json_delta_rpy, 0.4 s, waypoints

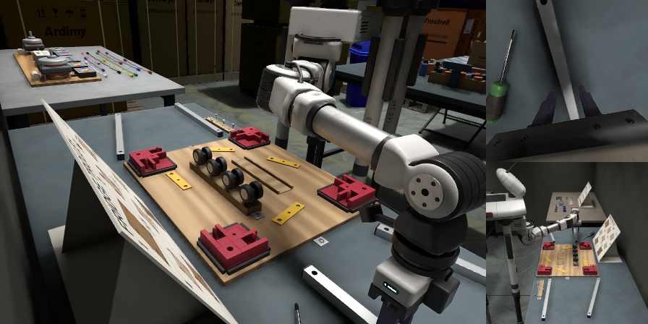R 755 430 26, 1 0 -100, -97 24 -1, 43. Base. Camera 1131 445 420, -71 -55 -45, -63 78 5

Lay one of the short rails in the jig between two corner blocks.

{"arm": {"position": {"x": -1.3, "y": -2.4, "z": -20.7}, "rotation": {"roll": -0.1, "pitch": 0.1, "yaw": 0.0}}, "base": {"forward": 0.0, "left": 0.1, "turn_left": 0.0}}
